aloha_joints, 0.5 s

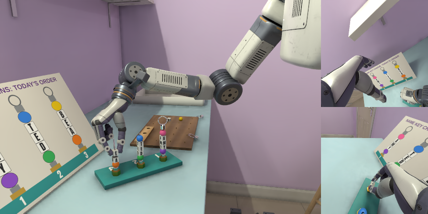R joints 29 14 -34 86 52 -70 -6, 533 1 88, -25 26 -93, 72 70 0, 3, tips 15 32 124, 16 57 126, 7 44 66, -10 42 58, -21 41 53. L joints 101 10 -71 77 62 -97 61, 625 -19 495, 0 0 -100, -100 0 0, 96, tips 15 12 123, 21 -106 124, 4 -106 125, -13 -107 122, -28 -104 102. Torso joints 790. Camera 281 565 364, 21 -94 -26, -98 -21 -2
[1.771, 0.175, -1.240, 1.336, 1.084, -1.689, 1.059, 1.00, 0.015, 0.012, 0.123, 0.021, -0.106, 0.124, 0.004, -0.106, 0.125, -0.013, -0.107, 0.122, -0.028, -0.104, 0.102, 0.503, 0.237, -0.585, 1.506, 0.914, -1.220, -0.110, 0.03, 0.015, 0.032, 0.124, 0.016, 0.057, 0.126, 0.007, 0.044, 0.066, -0.010, 0.042, 0.058, -0.021, 0.041, 0.053, 0.790]

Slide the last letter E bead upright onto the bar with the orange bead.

[1.771, 0.175, -1.240, 1.336, 1.084, -1.689, 1.059, 1.00, 0.015, 0.012, 0.123, 0.021, -0.106, 0.124, 0.004, -0.106, 0.125, -0.013, -0.107, 0.122, -0.028, -0.104, 0.102, 0.498, 0.235, -0.587, 1.496, 0.912, -1.208, -0.118, 0.16, 0.015, 0.024, 0.125, 0.015, 0.068, 0.126, 0.007, 0.043, 0.069, -0.010, 0.042, 0.060, -0.021, 0.040, 0.055, 0.790]
